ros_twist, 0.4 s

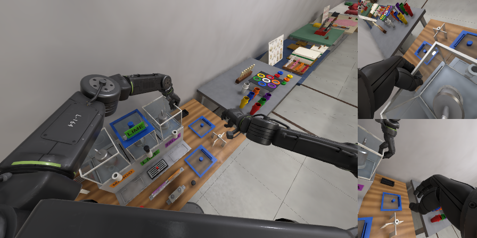R 481 -179 397, 27 7 -96, 94 21 28, 21, tips 13 22 104, 17 56 105, 3 57 105, -10 56 102, -23 58 91. L 633 84 304, -16 25 -96, -54 79 30, 0, tips 12 -34 103, 17 -46 105, 3 -44 105, -11 -39 102, -24 -42 92. Base. Head 5 52. Camera 131 5 846, 61 5 -79, 8 -100 0

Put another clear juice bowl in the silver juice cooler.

right_twist: {linear: {x: 0.000, y: 0.000, z: 0.000}, angular: {x: 0.00, y: 0.00, z: 0.00}}
right_gripper: {position: 0.021}
right_thumb: {thumb_x: 0.000, thumb_y: 0.000, thumb_z: 0.000}
right_index: {index_x: 0.000, index_y: 0.000, index_z: 0.000}
right_middle: {middle_x: 0.000, middle_y: 0.000, middle_z: 0.000}
right_ring: {ring_x: 0.000, ring_y: 0.000, ring_z: 0.000}
right_little: {little_x: 0.000, little_y: 0.000, little_z: 0.000}
left_twist: {linear: {x: -0.001, y: 0.000, z: -0.005}, angular: {x: 0.00, y: 0.00, z: 0.00}}
left_gripper: {position: 0.000}
left_thumb: {thumb_x: 0.000, thumb_y: 0.000, thumb_z: 0.000}
left_index: {index_x: 0.000, index_y: 0.000, index_z: 0.000}
left_middle: {middle_x: 0.000, middle_y: 0.000, middle_z: 0.000}
left_ring: {ring_x: 0.000, ring_y: -0.003, ring_z: 0.001}
left_little: {little_x: 0.000, little_y: 0.000, little_z: 0.000}
cmd_vel: {linear: {x: 0.000, y: 0.000}, angular: {z: 0.000}}
head: {pan: 0.00, tilt: 0.00}
